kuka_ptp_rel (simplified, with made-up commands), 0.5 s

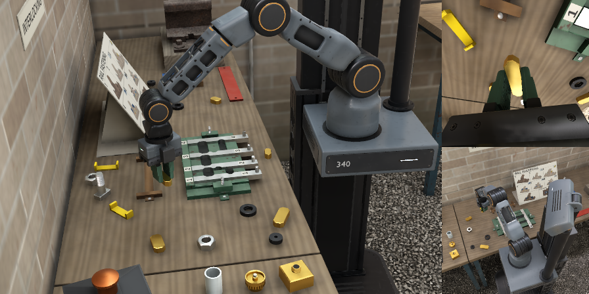R joints 75 47 84 0 49 74, 196 -513 114, 0 0 -100, -51 86 0, 19. Torso joints 541. Base. Camera 1428 -388 874, -87 2 -49, 5 100 -4

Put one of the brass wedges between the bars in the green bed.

PTP_REL {A1 11.61, A2 -13.11, A3 20.89, A4 -0.16, A5 -7.90, A6 -1.43}
GRIP(0.0)
